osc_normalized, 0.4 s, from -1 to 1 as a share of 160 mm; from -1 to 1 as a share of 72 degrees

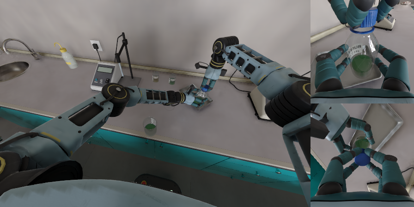R 628 -164 157, 0 -2 -100, 97 -22 1, 4, tips 20 -8 129, 19 12 130, -19 15 130, -19 -15 130. L 625 -161 74, 47 -84 -28, -87 -49 -1, 59, tips 19 36 131, 19 -38 131, -19 -38 131, -19 38 131. Camera 129 15 579, 60 13 -79, 22 -98 0

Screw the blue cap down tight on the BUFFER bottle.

[0.000, 0.000, 0.000, -0.001, 0.002, -0.473, 1.00, 0.000, 0.000, 0.000, 0.000, 0.000, 0.000, 0.000, 0.000, 0.000, 0.000, 0.000, 0.000, 0.000, 0.000, 0.000, 0.000, 0.000, 0.000, 0.22, 0.000, 0.000, 0.000, 0.000, 0.000, 0.000, 0.000, 0.000, 0.000, 0.000, 0.000, 0.000]
